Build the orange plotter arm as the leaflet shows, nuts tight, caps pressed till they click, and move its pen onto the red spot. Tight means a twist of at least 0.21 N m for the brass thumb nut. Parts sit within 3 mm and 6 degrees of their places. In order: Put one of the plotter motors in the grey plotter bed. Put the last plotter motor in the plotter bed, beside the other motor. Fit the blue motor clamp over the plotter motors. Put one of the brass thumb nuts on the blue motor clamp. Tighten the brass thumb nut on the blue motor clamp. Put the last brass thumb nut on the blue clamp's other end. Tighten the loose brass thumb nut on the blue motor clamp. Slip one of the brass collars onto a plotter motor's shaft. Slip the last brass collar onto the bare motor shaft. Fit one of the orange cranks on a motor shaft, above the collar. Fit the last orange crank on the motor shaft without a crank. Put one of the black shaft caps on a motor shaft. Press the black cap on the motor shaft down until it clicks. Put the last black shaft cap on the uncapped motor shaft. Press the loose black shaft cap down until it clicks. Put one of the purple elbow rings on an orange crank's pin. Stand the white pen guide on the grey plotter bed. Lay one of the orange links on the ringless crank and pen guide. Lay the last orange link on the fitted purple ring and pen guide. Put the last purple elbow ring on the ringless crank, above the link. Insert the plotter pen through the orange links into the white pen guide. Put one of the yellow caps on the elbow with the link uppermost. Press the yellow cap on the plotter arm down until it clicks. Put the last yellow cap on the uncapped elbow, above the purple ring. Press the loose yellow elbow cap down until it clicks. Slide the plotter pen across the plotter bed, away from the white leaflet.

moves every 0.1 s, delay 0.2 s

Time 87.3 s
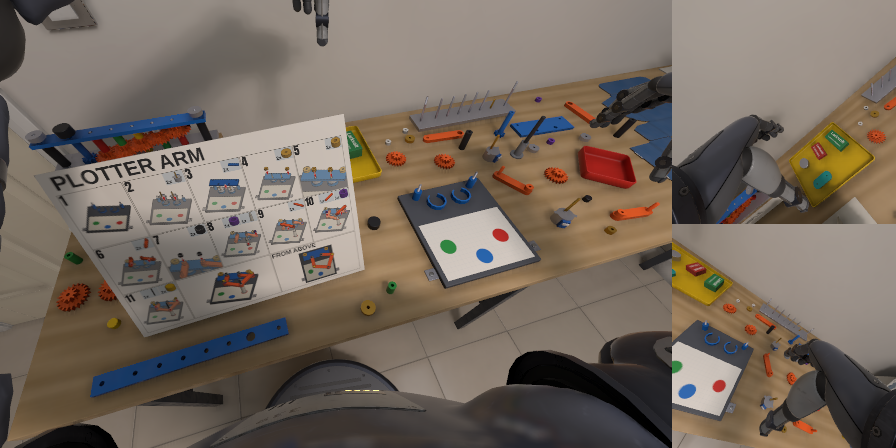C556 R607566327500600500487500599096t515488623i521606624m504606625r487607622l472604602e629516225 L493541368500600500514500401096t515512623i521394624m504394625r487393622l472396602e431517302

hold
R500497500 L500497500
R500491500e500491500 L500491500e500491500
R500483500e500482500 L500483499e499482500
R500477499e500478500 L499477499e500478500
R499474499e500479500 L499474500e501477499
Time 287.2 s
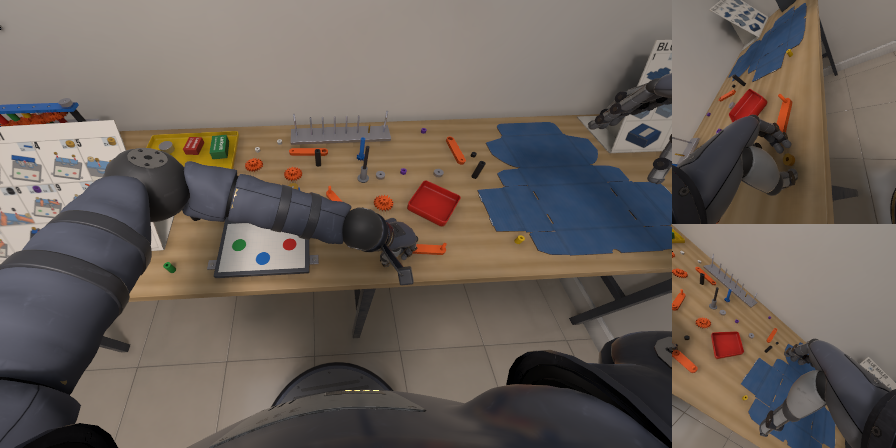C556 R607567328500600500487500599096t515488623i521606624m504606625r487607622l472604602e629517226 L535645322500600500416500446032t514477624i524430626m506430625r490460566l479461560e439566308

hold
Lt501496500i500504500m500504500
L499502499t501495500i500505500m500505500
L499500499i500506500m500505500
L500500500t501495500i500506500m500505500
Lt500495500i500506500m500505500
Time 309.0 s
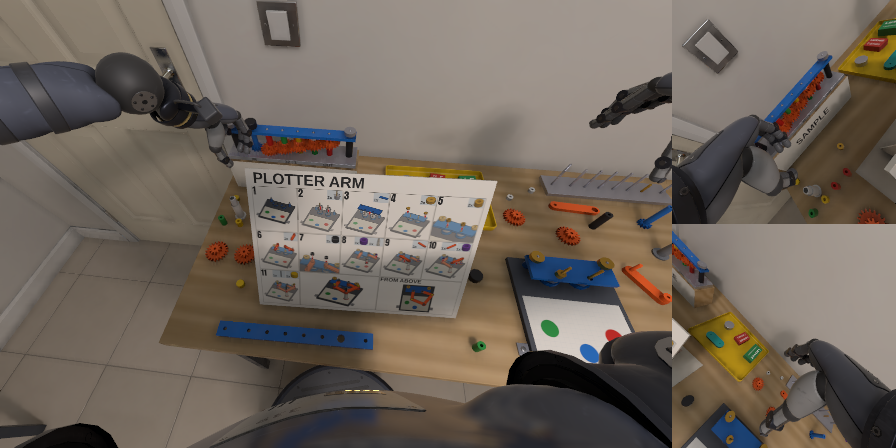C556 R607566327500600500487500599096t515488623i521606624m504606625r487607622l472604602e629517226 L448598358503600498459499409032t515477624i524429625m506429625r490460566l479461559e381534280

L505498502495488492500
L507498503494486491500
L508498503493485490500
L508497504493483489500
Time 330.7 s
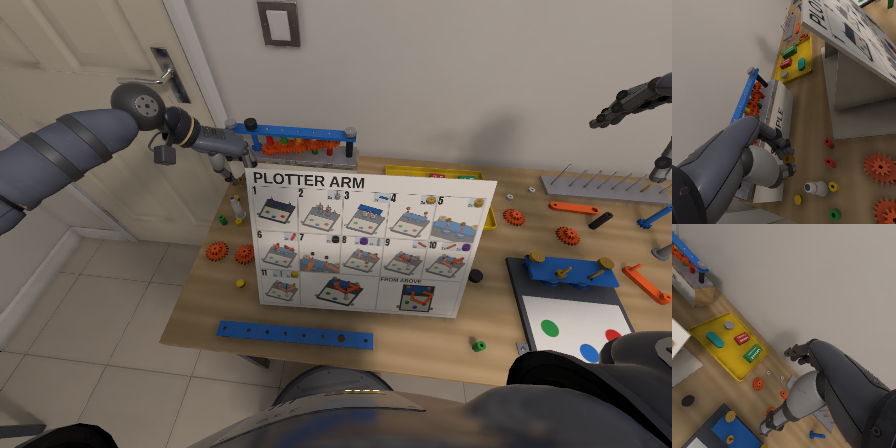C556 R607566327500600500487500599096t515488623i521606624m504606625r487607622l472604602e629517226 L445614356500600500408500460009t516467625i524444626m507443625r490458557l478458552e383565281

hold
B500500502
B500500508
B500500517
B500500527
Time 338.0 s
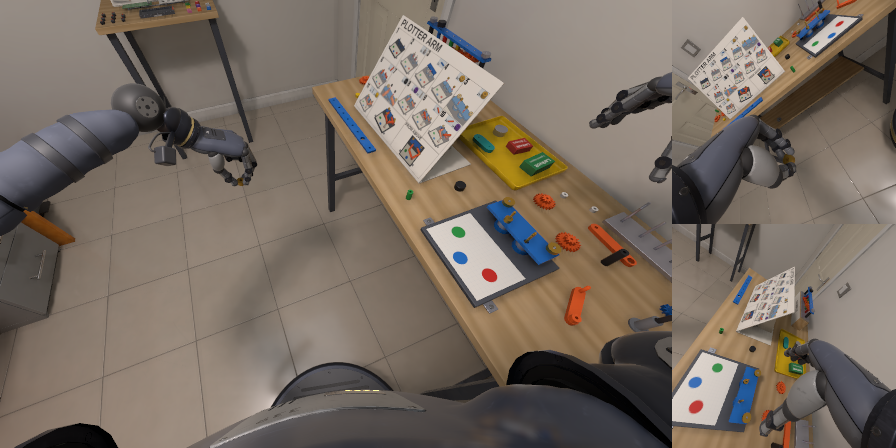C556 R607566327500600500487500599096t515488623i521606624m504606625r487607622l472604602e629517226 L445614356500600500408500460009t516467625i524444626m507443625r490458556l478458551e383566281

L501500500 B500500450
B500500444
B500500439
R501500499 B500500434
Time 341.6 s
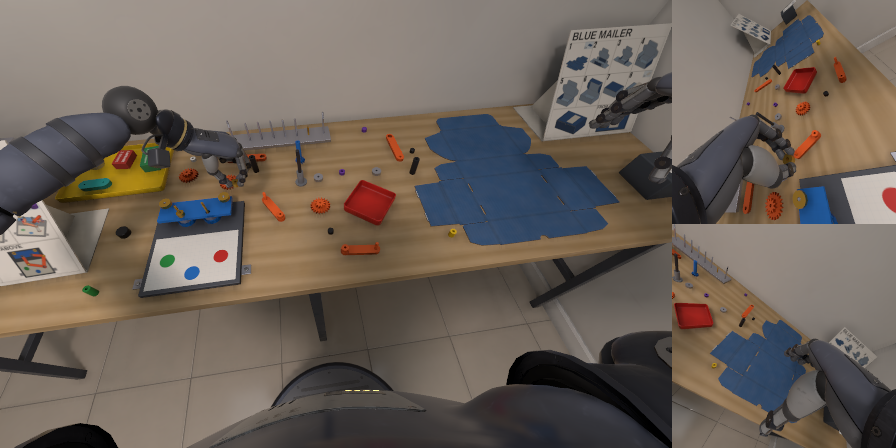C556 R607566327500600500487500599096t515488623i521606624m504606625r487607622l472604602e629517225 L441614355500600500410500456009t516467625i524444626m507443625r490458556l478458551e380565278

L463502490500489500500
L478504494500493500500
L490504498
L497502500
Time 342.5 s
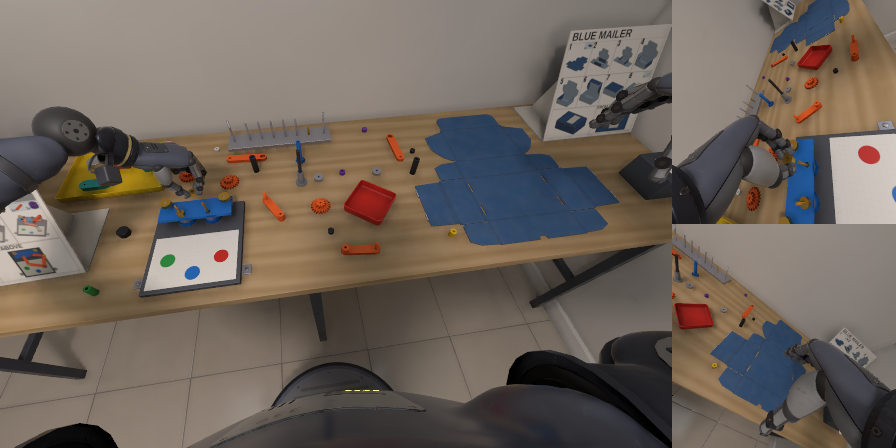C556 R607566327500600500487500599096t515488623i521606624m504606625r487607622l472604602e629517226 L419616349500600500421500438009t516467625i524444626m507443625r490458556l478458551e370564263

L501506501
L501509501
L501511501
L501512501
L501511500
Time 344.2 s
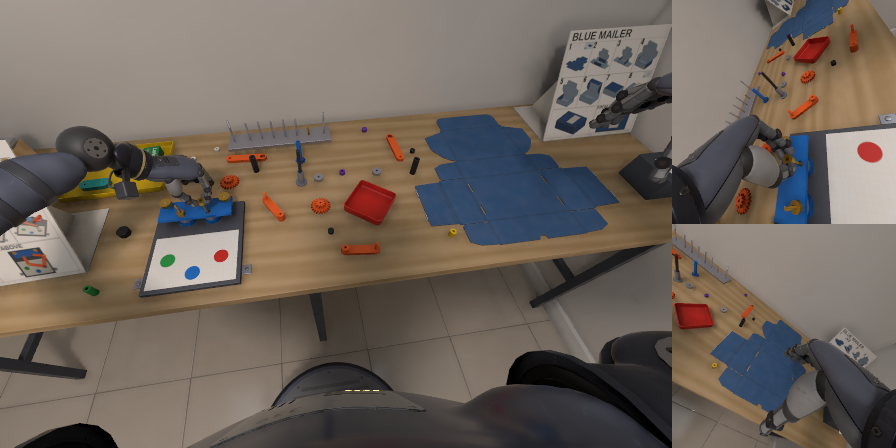C556 R607566327500600500487500599096t515488623i521606624m504606625r487607622l472604602e629517226 L420624350500600500421500438009t516467625i524444626m507443625r490458556l478458551e371567264

L499501500
hold
L499500499
L500501499
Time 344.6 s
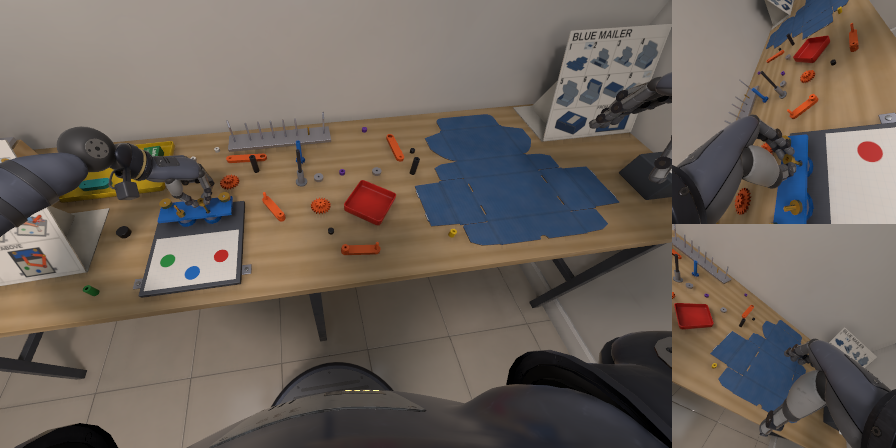C556 R607566327500600500487500599096t515488623i521606624m504606625r487607622l472604602e629517225 L420625350500600500421500438009t516467625i524444626m507443625r490458556l478458551e371567264

Lt499486495i499508497m499507497r500499500
hold
hold
L500500500
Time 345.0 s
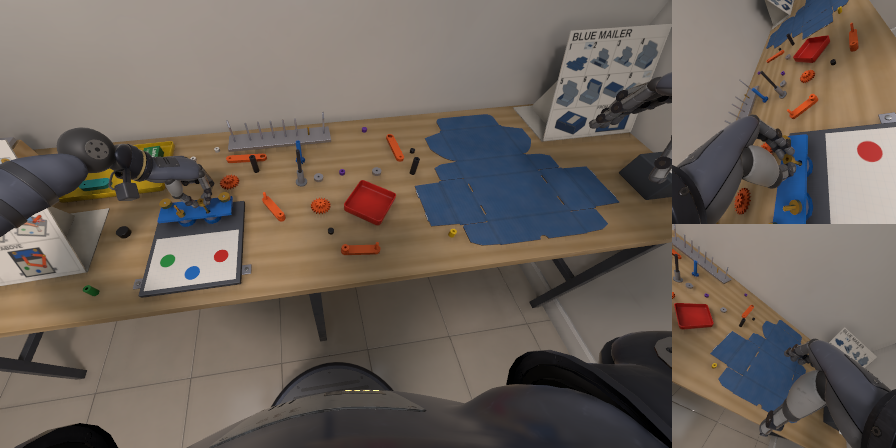C556 R607566327500600500487500599096t515488623i521606624m504606625r487607622l472604602e629517226 L420625350500600500421500438008t515467625i525445626m506443625r490457556l478458551e371567263

Lt500489497i498505498m500507497
L500503500t500491498i498504499m500506498
L500506500
L500510500t501490497i498505498
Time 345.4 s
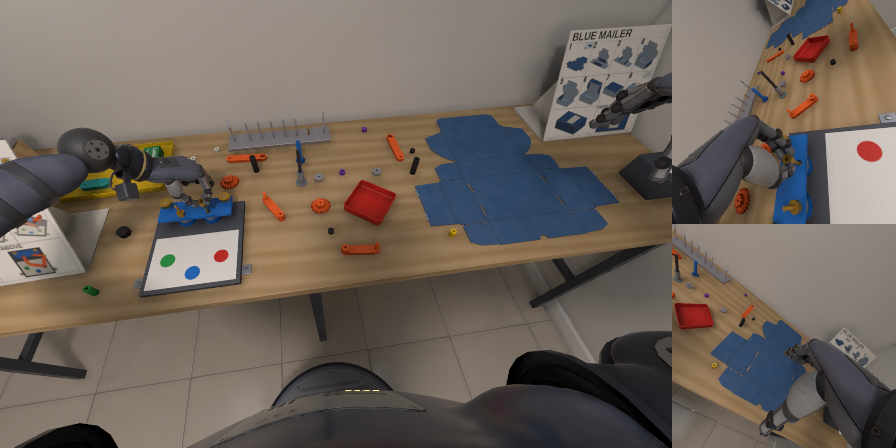C556 R607566327500600500487500599096t515488623i521606624m504606625r487607622l472604602e629517226 L420625350500600500421500438008t515467624i525445625m506443625r490457556l478458551e371567264

L500513500
L500513500
L500512500
L500508500
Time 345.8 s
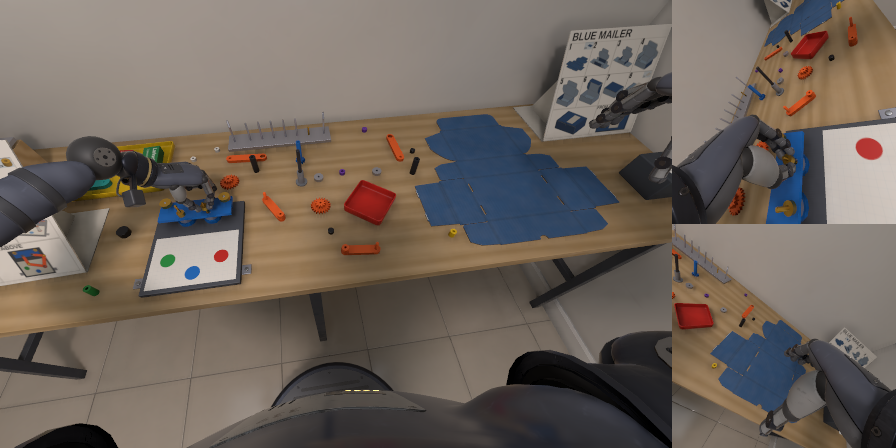C556 R607566327500600500487500599096t515488623i521606624m504606625r487607622l472604602e629517226 L420630350500600500421500438009t515467625i524445626m506443626r490457556l478458551e372569264

L500504500
Li499506498m500506497
Lt500489497
hold
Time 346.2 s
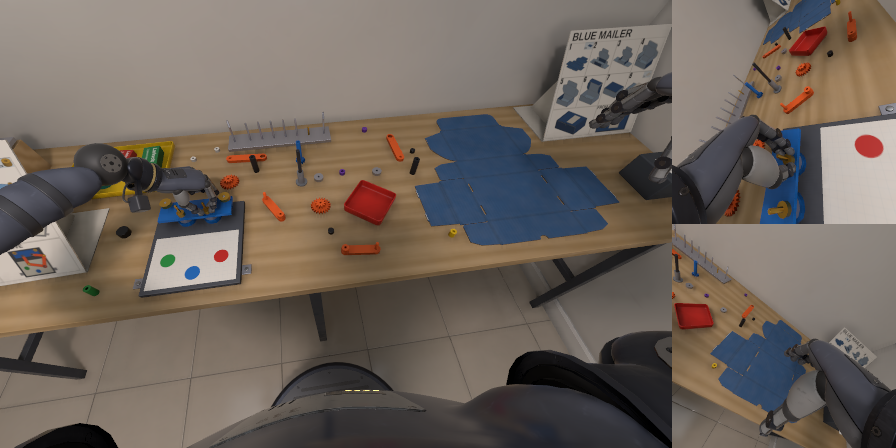C556 R607566327500600500487500599096t515488623i521606624m504606625r487607622l472604602e629517226 L420633350500600500421500438009t515468625i524445625m506443626r490457556l478458551e372570264

Lm500506497
L500500500t500491498i499504499m500505498
Lt500497499i499501499m500502499
Lt500501500i500499500m500499500
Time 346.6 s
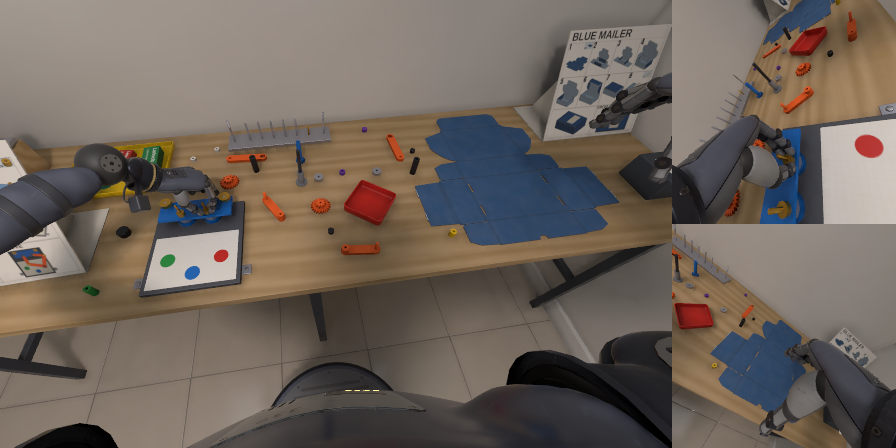C556 R607566327500600500487500599096t515488623i521606624m504606625r487607622l472604602e629517226 L420633350500600500421500438008t515468625i524445625m506443625r490457556l478458551e372570264

Lt500502500i500498500m500498500
Lt500503500i500497500m500497500
Lt500504500i500496500m500496500
Lt500508500i500488500m500490500r500502503l500501504
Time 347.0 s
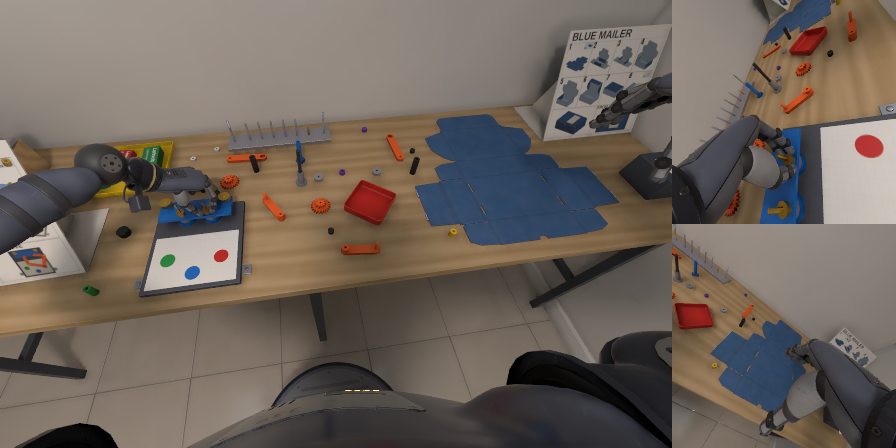C556 R607566327500600500487500599096t515488623i521606624m504606625r487607622l472604602e629517226 L420633350500600500421500438013t515470625i525443626m506441626r490457556l478458551e372570264

Lt500505500i500490500r500503504l500501503
Lt500501500i499493500m500495500r500502506l501502506
Lm500497500l501501503
Lm500497500l500500503
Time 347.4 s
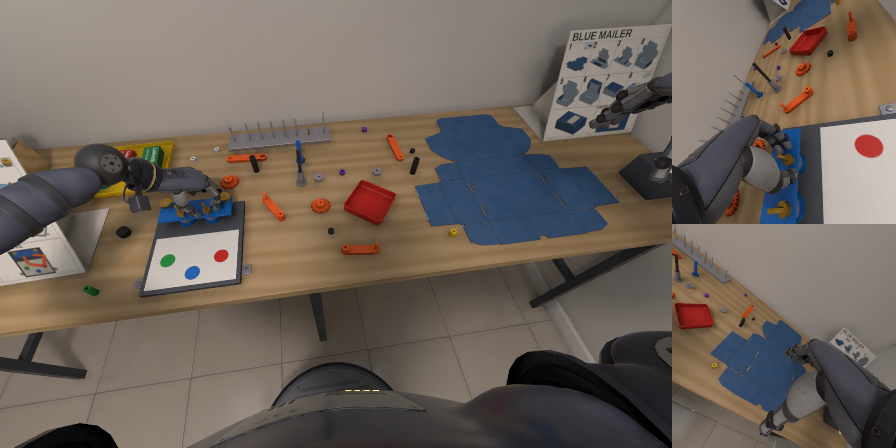C556 R607566327500600500487500599096t515488623i521606624m504606625r487607622l472604602e629517226 L420633350500600500421500438028t515476625i524433625m506434625r490459559l478459554e372571264

L500498500r500500502l500500502
L500495500m500496501r500500502
L500489500m500498501r500500502
L500482500m500501500r500500502l501500501
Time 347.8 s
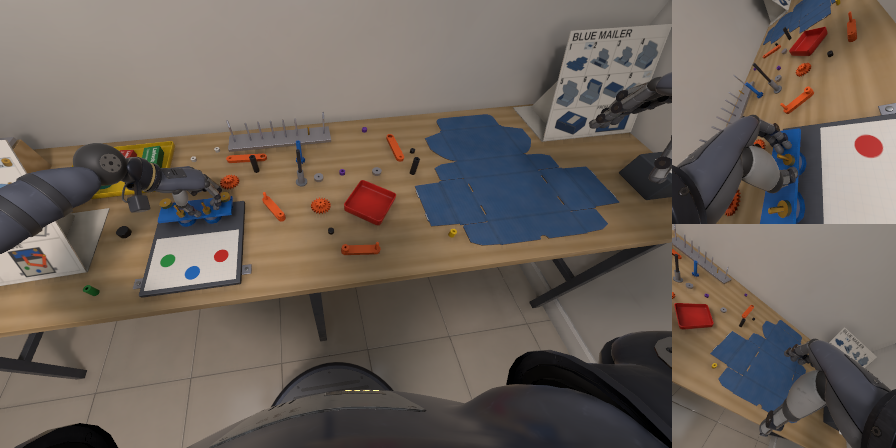C556 R607566327500600500487500599096t515488623i521606624m504606625r487607622l472604602e629517226 L420633350500600500421500438028t515475625i524432625m506432625r490459563l478460557e372570264

L500478499
L500477500
L500481500r500500501l500501501
L500488500
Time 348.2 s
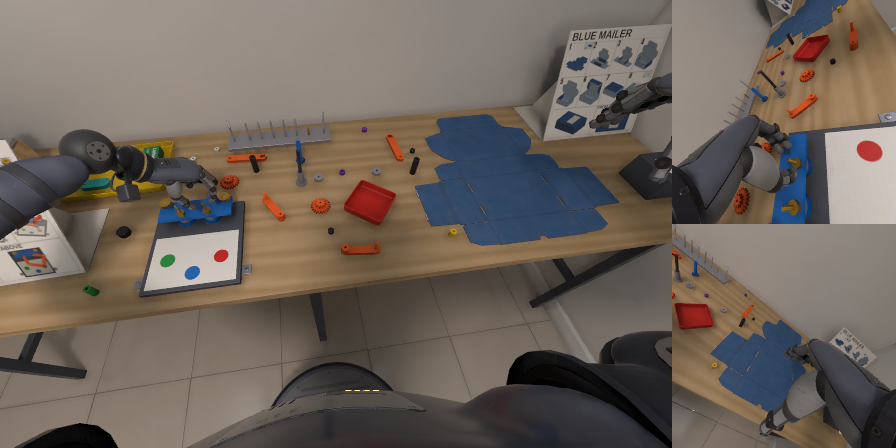C556 R607566327500600500487500599096t515488623i521606624m504606625r487607622l472604602e629517226 L420625350500600500421500438028t515475625i524432625m506432625r490460565l479460559e371568263

L500495500
hold
L500500500
hold
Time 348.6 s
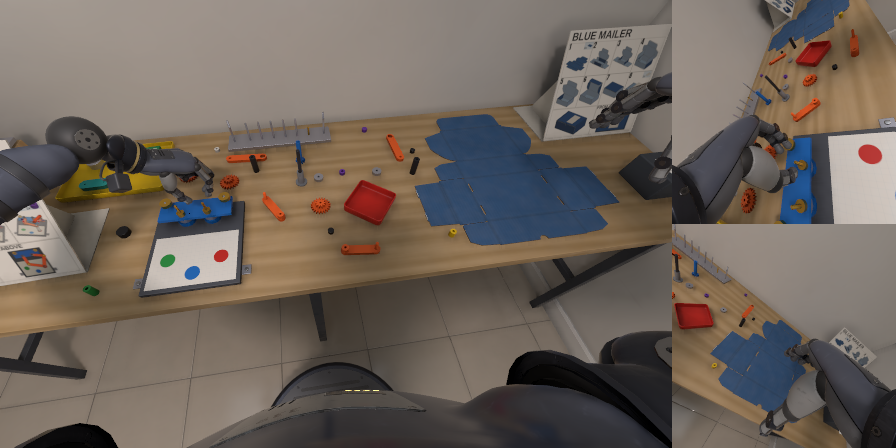C556 R607566327500600500487500599096t515488623i521606624m504606625r487607622l472604602e629517226 L420620350500600500421500438028t515475625i524432625m506432625r490460566l479461560e371566263

hold
Le499492501
Le498482503
Le498480503
Le499478504
Le500478504
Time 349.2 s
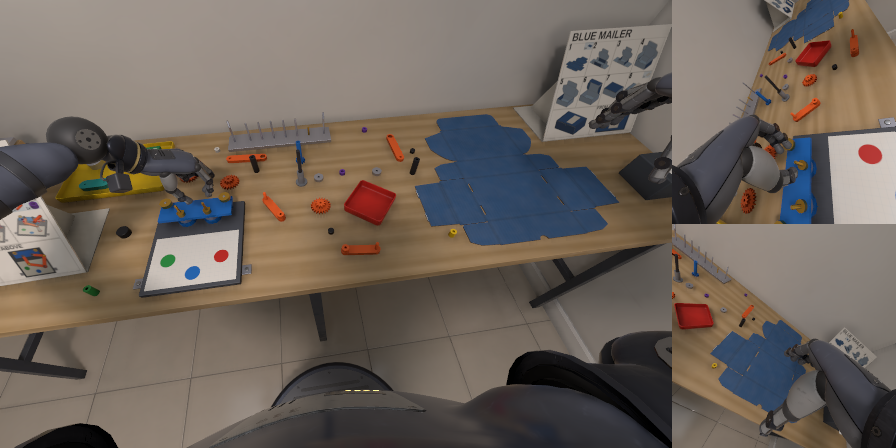C556 R607566327500600500487500599096t515488623i521606624m504606625r487607622l472604602e629517226 L420620350500600500421500438028t515475625i524432625m506432625r490460566l479461560e370562264

Le501479505
Le501480505
Re500502501 Le503480505
Le504479506
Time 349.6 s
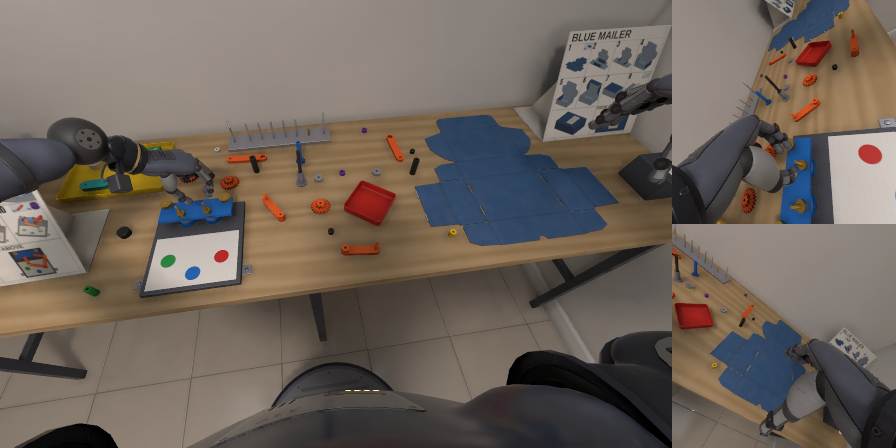C556 R607567327500600500487500599096t515488623i521606624m504606625r487607622l472604602e629517226 L420621350500600500421500438028t515475625i524432625m506432625r490460566l479461560e370553266

Le505479507
Le506479507
Le507479507
Le507482507
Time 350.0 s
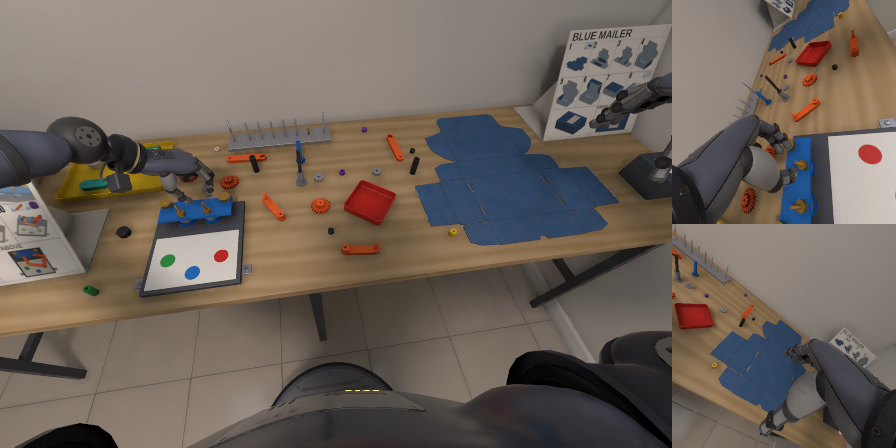C556 R607566327500600500487500599096t515488623i521606624m504606625r487607622l472604602e629517226 L420620350500600500421500438028t515475625i524432625m506432625r490460566l479461560e372543268

Le508481507
Le510481509
hold
hold
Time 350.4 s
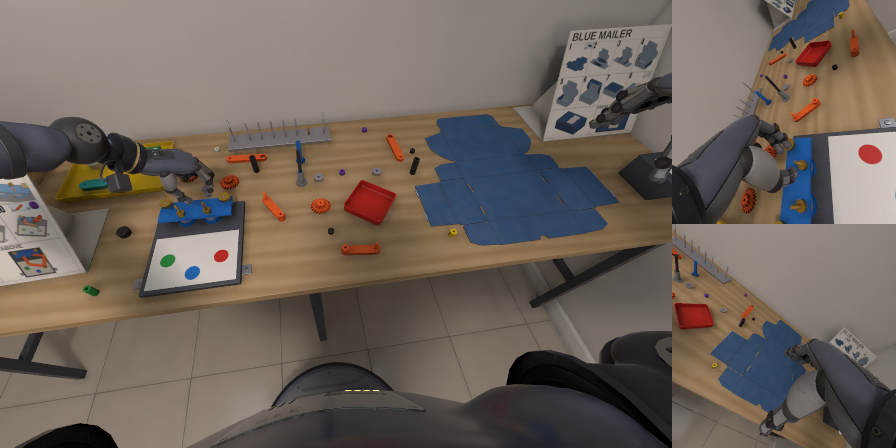C556 R607566327500600500487500599096t515488623i521606624m504606625r487607622l472604602e629517226 L420620350500600500421500438028t515475625i524432625m506432625r490460566l479461560e375535271

hold
L505499501500501500500t500502500i500498500m500498500
L513499503500504500500
L526502506500509500500e507510513
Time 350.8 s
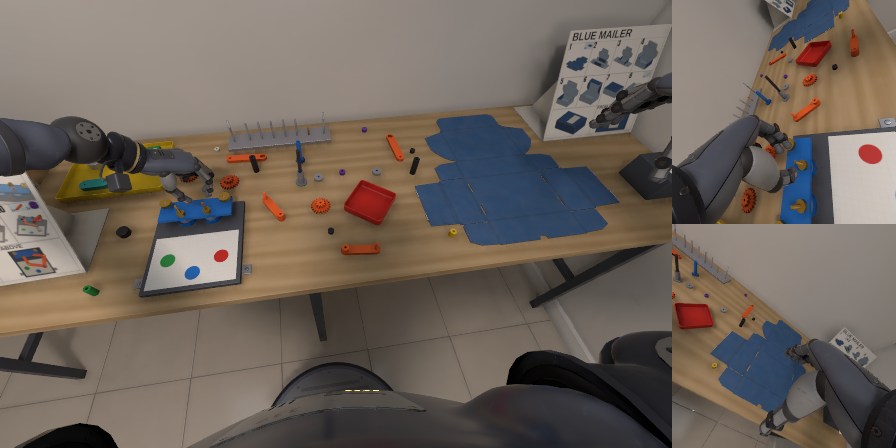C556 R607566327500600500487500599096t515488623i521606624m504606625r487607622l472604602e629517226 L420620350500600500421500438028t515475625i524432625m506432625r490460566l479461560e377532273

L538506509500513500500e510522520
L546510512500515500500e517526527
L549513513500517500500
L551513513500518500500
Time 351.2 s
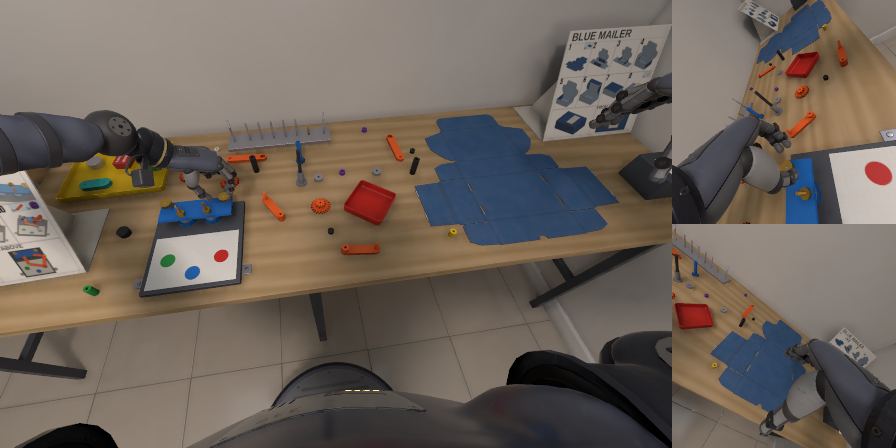C556 R607566327500600500487500599096t515488623i521606624m504606625r487607622l472604602e629517226 L433622353500600500413500451032t515477625i524430625m506430625r490460566l479461560e380536279

L550512513500517500500
L542513510500514500500
L532512507501510500500
L518509504501506499500
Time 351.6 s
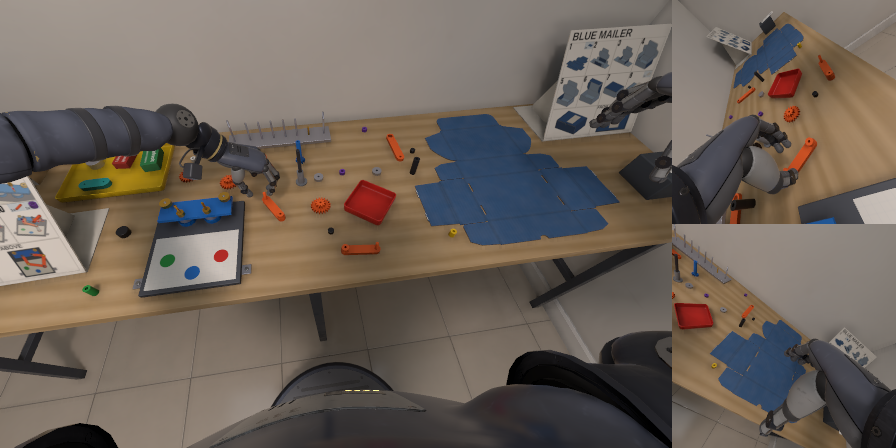C556 R607566327500600500487500599096t515488623i521606624m504606625r487607622l472604602e629517225 L455627358500600499403499476032t515477625i524430625m506430625r490460566l479461560e393545293

L506506502
hold
L500500500500500500500
hold
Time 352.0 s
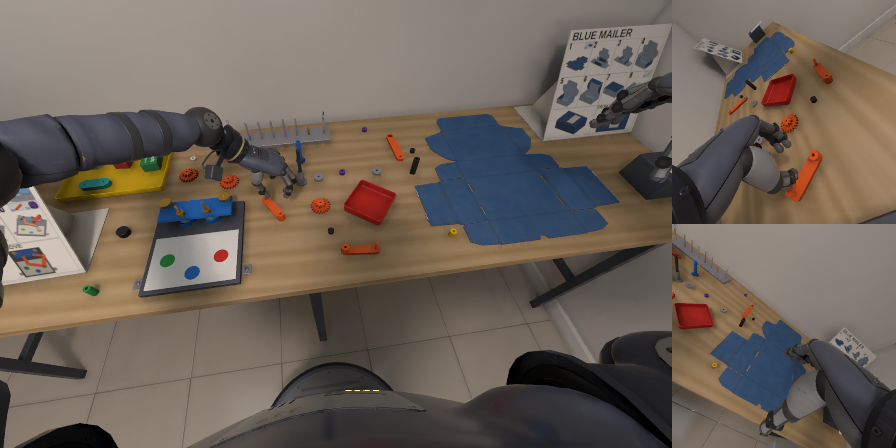C556 R607566327500600500487500599096t515488623i521606624m504606625r487607622l472604602e629517226 L462631360500600500401500483032t515477625i524430625m506430625r490460566l479461560e401550298

hold
hold
hold
L500500497
L501500492
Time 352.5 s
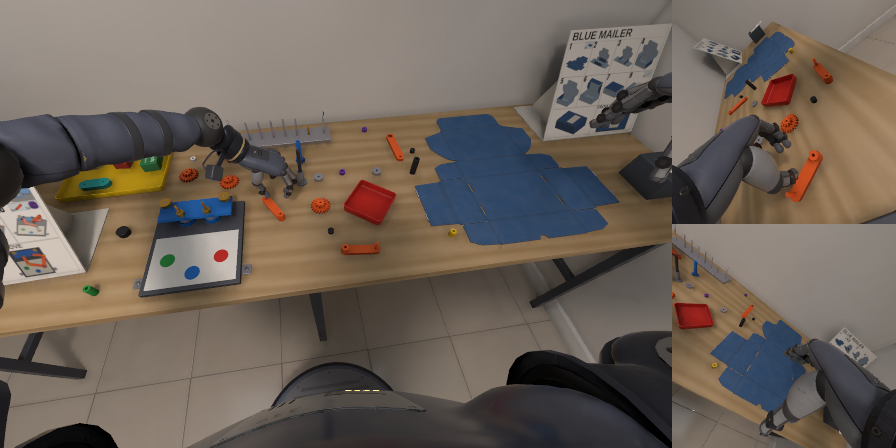C556 R607566327500600500487500599096t515488623i521606624m504606625r487607622l472604602e629517226 L462631360500600500401500483032t515477625i524430625m506430625r490460566l479461560e401550298

L502501487
L502502484
L502502486
L502501490
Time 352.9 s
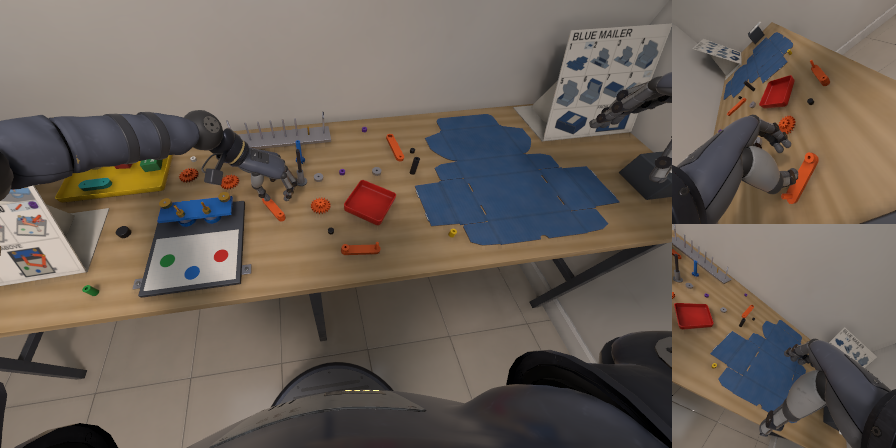C556 R607566327500600500487500599096t515488623i521606624m504606625r487607622l472604602e629517225 L463631357500600500401500483032t515477625i524430625m506430625r490460566l479461560e399549297

hold
hold
hold
hold
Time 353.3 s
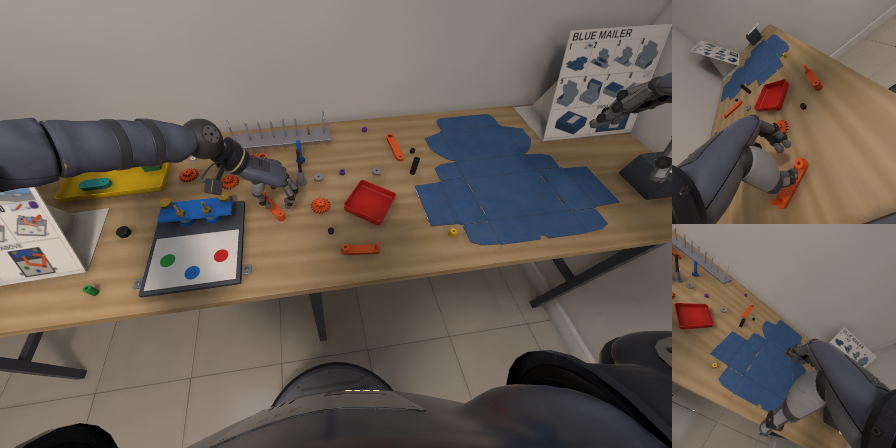C556 R607566327500600500487500599096t515488623i521606624m504606625r487607622l472604602e629517226 L464632353500600500401500483032t515477625i524430625m506430625r490460566l479461560e397548296

hold
L500504499
L500509500
L500514500
L500518500
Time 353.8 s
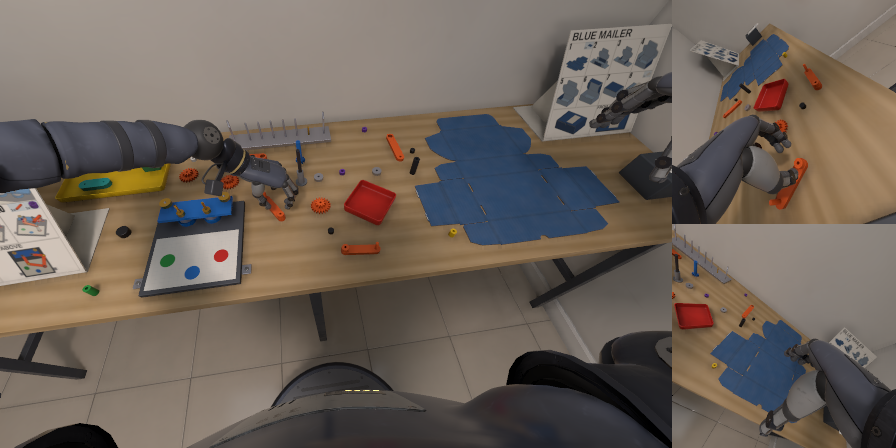C556 R607566327500600500487500599096t515488623i521606624m504606625r487607622l472604602e629517226 L464633353500600500401500483032t515477625i524430625m506430625r490460566l479461560e397548296

L500518500
L499514500
L499509500
L500505499
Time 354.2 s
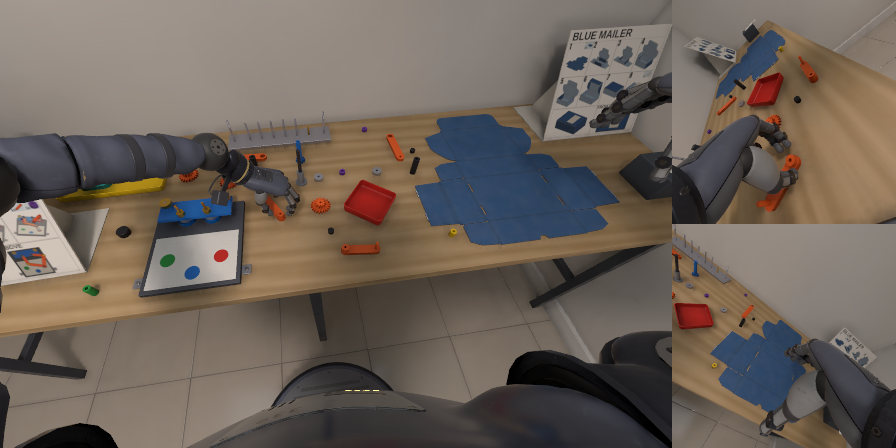C556 R607566327500600500487500599096t515488623i521606624m504606625r487607622l472604602e629517225 L464641353500600500401500483032t515477625i524430625m506430625r490460566l479461560e399553296

hold
L500500500
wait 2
Lt500494500i500504500m500504500
Lt500493500i500505500m500505500
Lt500493500i500505500m500505500
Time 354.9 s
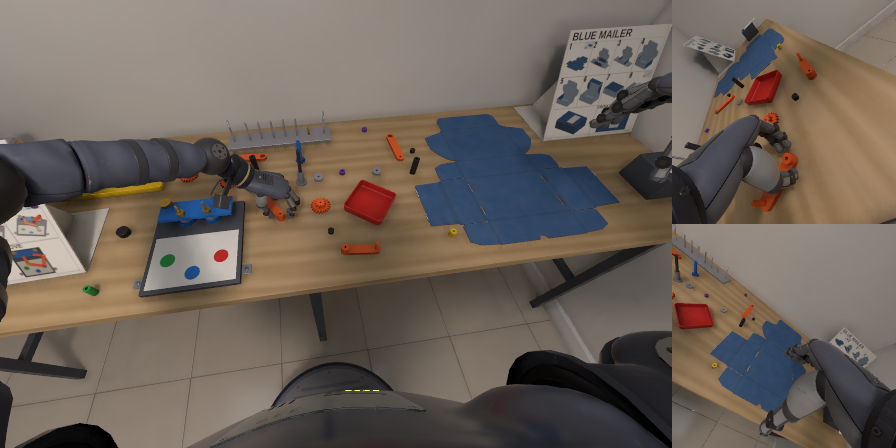C556 R607566327500600500487500599096t515488623i521606624m504606625r487607622l472604602e629517226 L463642353500600500401500483032t515477625i524430625m506430625r490460566l479461560e399555297

Lt500494500i500505500m500505500
Lt500494500i500505500m500505500
Lt500494500i500506500m500505500
Lt500494500i500506500m500505500
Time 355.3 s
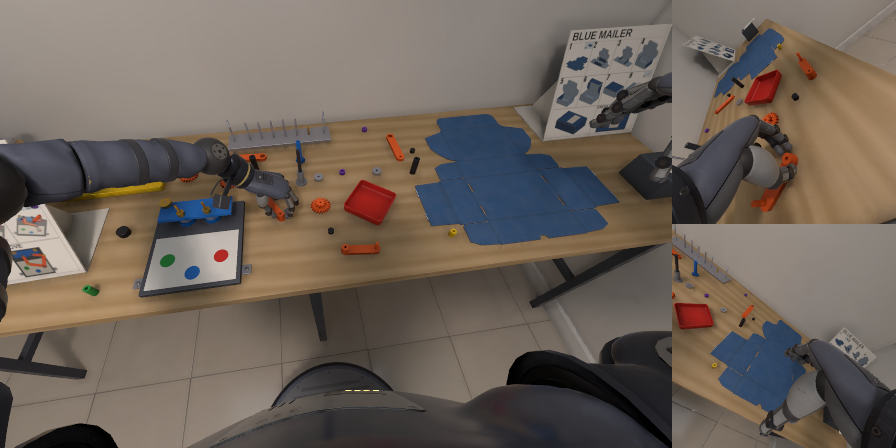C556 R607566327500600500487500599096t515488623i521606624m504606625r487607622l472604602e629517226 L464642353500600500401500483020t515470625i524435626m506435625r490460566l479461560e399555297

Lt500499499i500506500m500500499
Lt500495498i500502499m500502499
Lt501488496i499503498m500505498r500500498l500499498
Lt501484495i499504498m500507498r500500497l501500497
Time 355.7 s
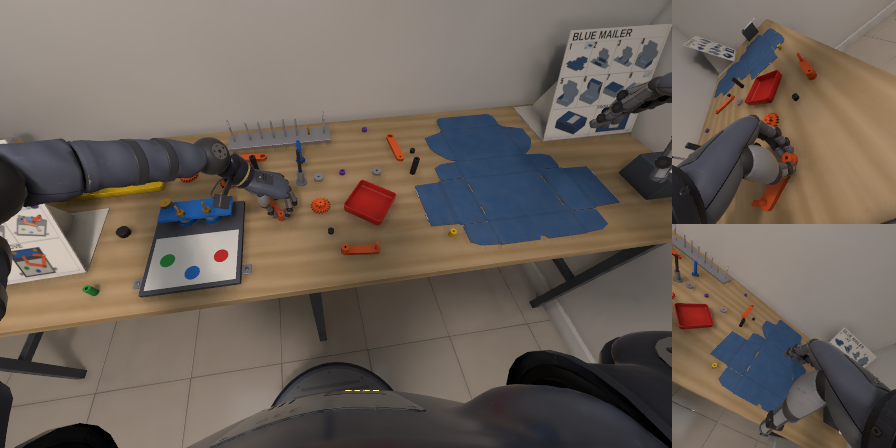C556 R607566327500600500487500599096t515488623i521606624m504606625r487607622l472604602e629517226 L464642353500600500401500483011t515466626i524441626m506439626r490460566l479461560e399555297

Lt501488497m500506498l501499497
Lr500500497l501499497
Lm499507497r500500497
Lt501488496r500500497l500500498
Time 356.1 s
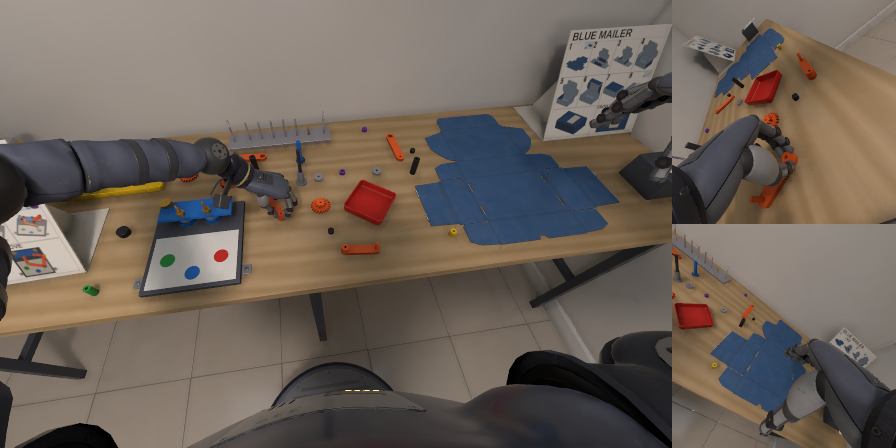C556 R607566327500600500487500599096t515488623i521606624m504606625r487607622l472604602e629517226 L464642353500600500401500483009t515464625i524441626m507438626r490460564l479461557e399555297

Lr500500497l500500498
Li499505498l500500498
L500499500t502488496i499506498m500508497r500499497l500499498
L500493500l500499498
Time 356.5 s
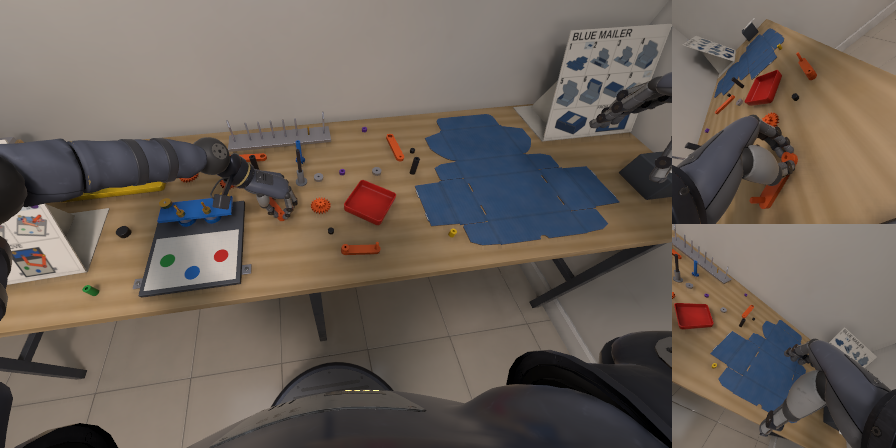C556 R607566327500600500487500599096t515488623i521606624m504606625r487607622l472604602e629517226 L464642353500600500401500483009t515464625i524441626m506438626r490460560l479460554e399555297

L500484500t502487496
L500469500i498506498r499499498l500499499
L500456500l500499499
L500447500r500499499
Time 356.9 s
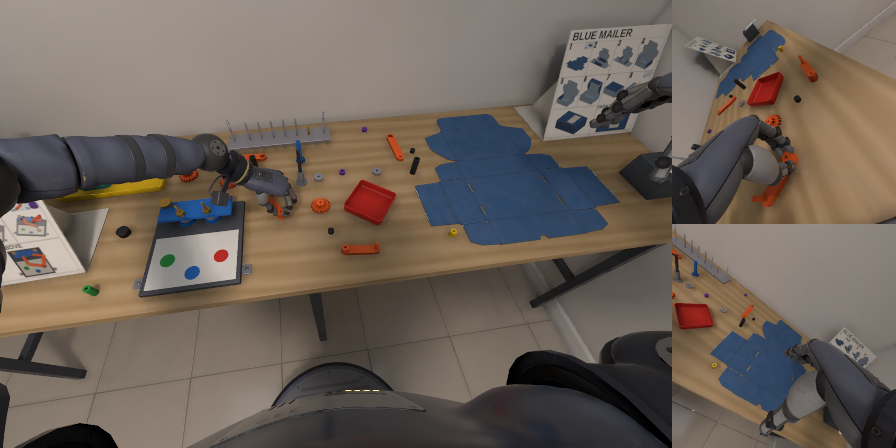C556 R607566327500600500487500599096t515488623i521606624m504606625r487607622l472604602e629517225 L464640353500600500401500483009t515464625i524441625m506439626r490459558l479459552e398552296

L500443499
L500443500t502485495i499507498m500507497r500499500
L500447500
L500460500500500500500
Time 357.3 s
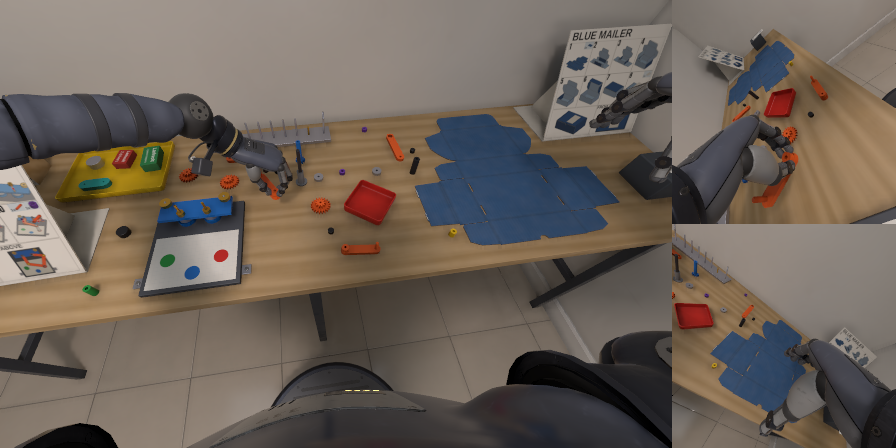C556 R607566327500600500487500599096t515488623i521606624m504606625r487607622l472604602e629517226 L464620353500600500401500483009t515464625i524441625m506440626r490458556l478458551e395539293

L500475500i498507497
L500489500
hold
L500500500
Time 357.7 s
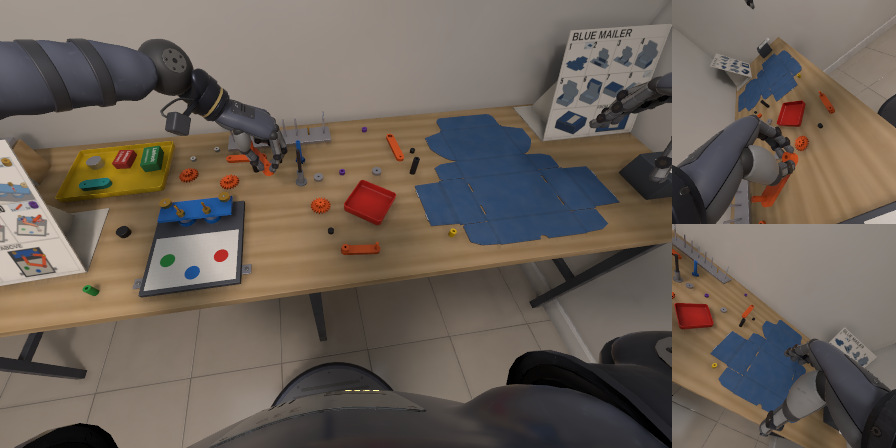C556 R607566327500600500487500599096t515488623i521606624m504606625r487607622l472604602e629517226 L464600353500600501401500483008t515464625i524441626m506440626r490457556l478458551e394529290

hold
hold
L500500500500501500500
L499501500500502500500
L498502499500504500500
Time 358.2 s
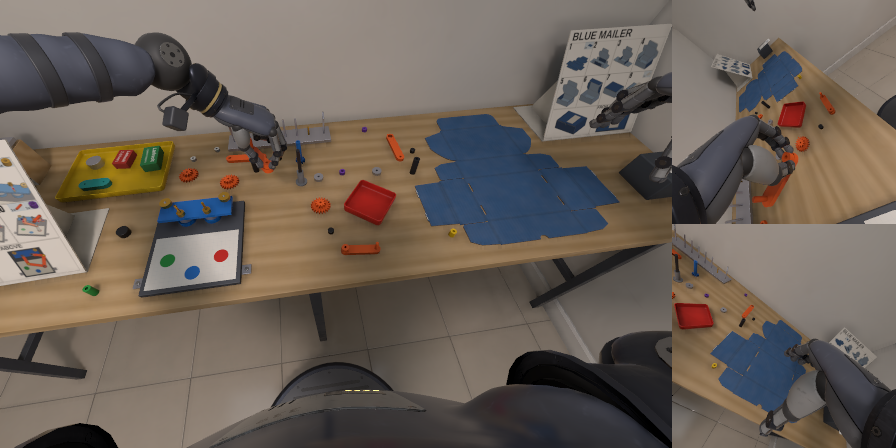C556 R607566327500600500487500599096t515488623i521606624m504606625r487607622l472604602e629517226 L464598353500600500401500483008t515464625i524441625m506440626r490457556l478458551e394529290

L498502499500506500500
L497503498500509500500
L497504498500511500500
L496505498500513500500
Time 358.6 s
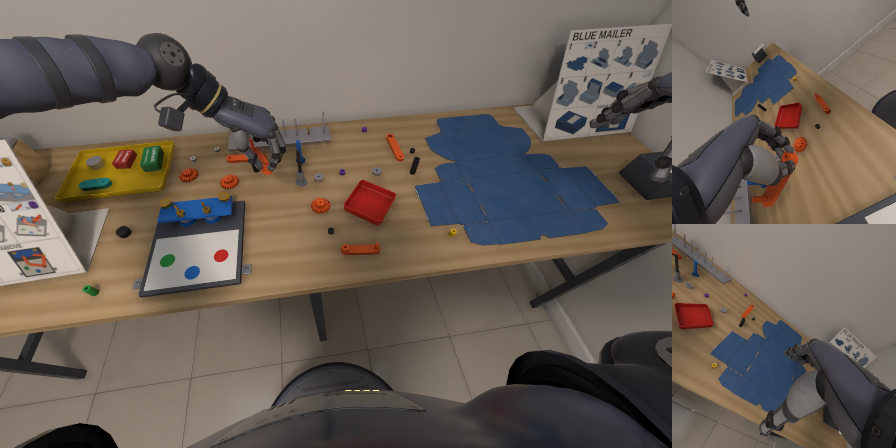C556 R607566327500600500487500599096t515488623i521606624m504606625r487607622l472604602e629517226 L463599352500600500401500489008t515464625i524441625m506440626r490457556l478458551e394530291

L495505498500516500500
L494506498500518500500
L494506499500520500500
L493506499500523501500
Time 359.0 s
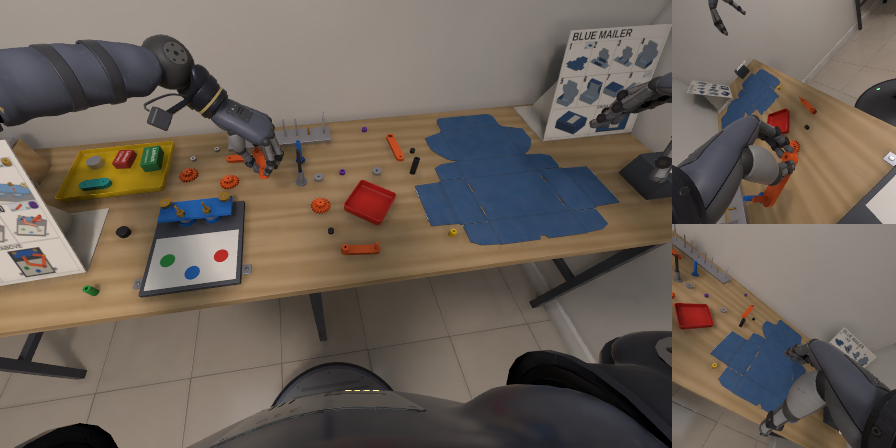C556 R607566327500600500487500599096t515488623i521606624m504606625r487607622l472604602e629517226 L461601351500600500401500514008t515464625i524441625m506440626r490457556l478458551e396535293

L493506500500526501500
L492506500500528500500
L492505501500529500500
L491504502500531501500
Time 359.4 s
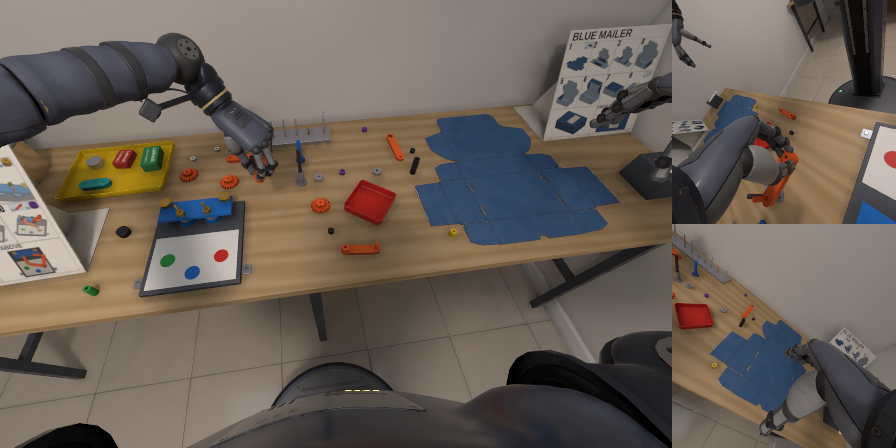C556 R607566327500600500487500599096t515488623i521606624m504606625r487607622l472604602e629517226 L458604351500600501413500549008t515464625i524441625m506440626r490457556l478458551e402539298

L491504502500532501500
L491503503500533501500
L491503503500535501500e529510511
L491502503500536501500e527508509
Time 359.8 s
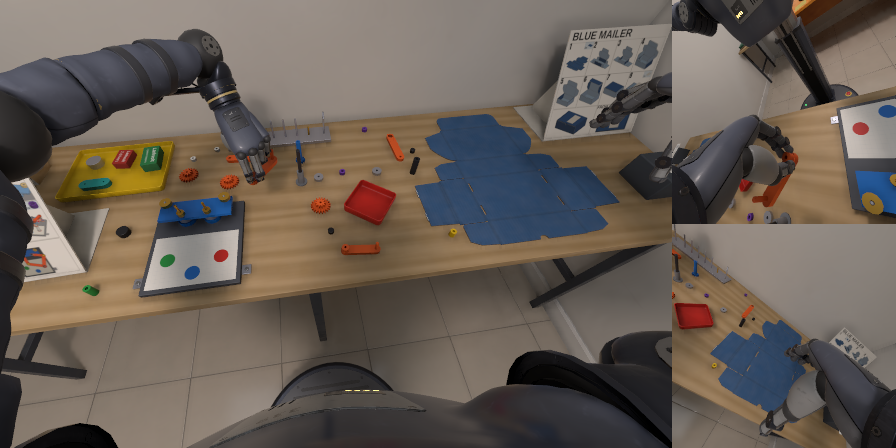C556 R607566327500600500487500599096t515488623i521606624m504606625r487607622l472604602e629517225 L454605352501600501445500584008t515464625i524441625m506440625r490457556l478458551e413543303

L491501503500536501500e522503505
L490500503500537501500
L490500502500538501500
L488499502501541501500
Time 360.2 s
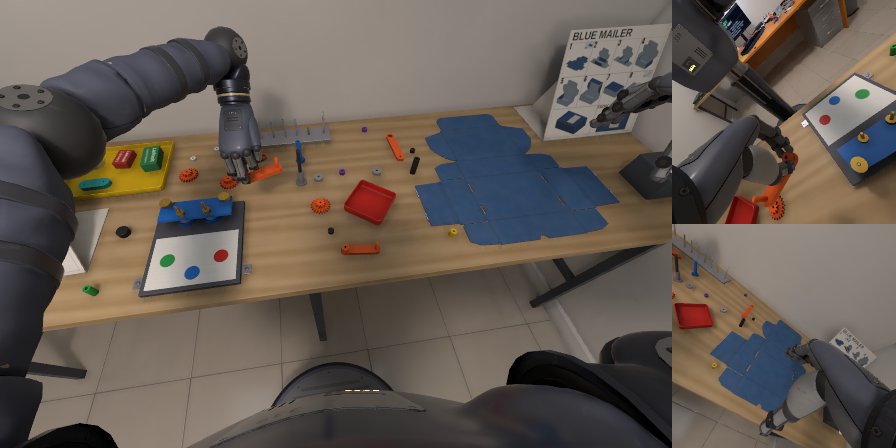C556 R607566327500600500487500599096t515488623i521606624m504606625r487607622l472604602e629517225 L450606353501600500497500600008t515464625i524441625m506440625r490457556l478458551e424546307

L486498502500545501500e493491498
L484498502500546500500e482495495
L484498501500544500500e474499492
L484498500500540500500e471504491
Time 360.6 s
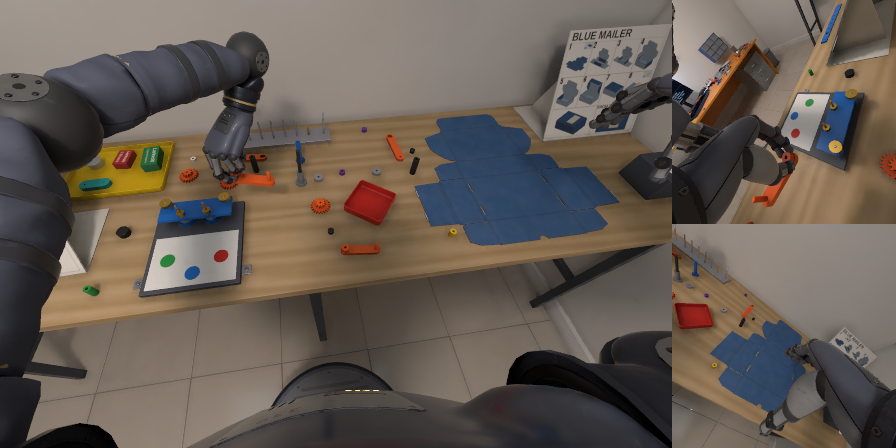C556 R607567327500600500487500599096t515488623i521606624m504606625r487607622l472604602e629517226 L444606354500600500559500581008t515464625i524441625m506440625r490457556l478458551e425544307

L483497499500537500500e468507489
L482497498500536500500e465511486
L479497497500535500500t501485495i499507498m500508496e462511482
L477497497501534500500e463507480
